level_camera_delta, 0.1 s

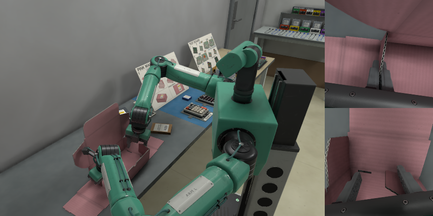R -132 777 902, -14 98 10, 95 16 -25, 70. L -272 779 695, -35 91 23, 56 1 83, 2. Base. Camera 812, 0 52 86, 100 0 0

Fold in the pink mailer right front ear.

R483501466498486493500 L500521501499500501498 B500500500
